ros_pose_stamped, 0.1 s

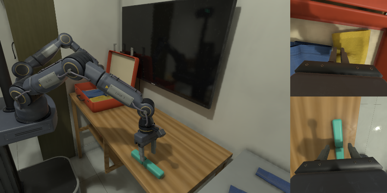R 433 -672 67, 1 -14 -99, -99 -13 0, 61. L 599 115 47, 21 -8 -98, 2 -100 8, 12. Base. Camera 64 -1089 581, 57 72 -39, 80 -60 6
right_pose: {position: {x: 0.4333, y: -0.6723, z: 0.0669}, orientation: {x: 0.749, y: -0.658, z: 0.052, w: 0.048}}
right_gripper: {position: 0.0605}
left_pose: {position: {x: 0.5989, y: 0.1152, z: 0.0469}, orientation: {x: 0.994, y: 0.015, z: 0.103, w: 0.040}}
left_gripper: {position: 0.0120}
base: {forward: 0.0000, left: 0.0000, turn_left: 0.000}

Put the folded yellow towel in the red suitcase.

right_pose: {position: {x: 0.4332, y: -0.6724, z: 0.0670}, orientation: {x: 0.749, y: -0.659, z: 0.052, w: 0.048}}
left_pose: {position: {x: 0.6016, y: 0.1150, z: 0.0342}, orientation: {x: 0.994, y: 0.015, z: 0.105, w: 0.041}}
base: {forward: 0.0000, left: 0.0001, turn_left: 0.000}
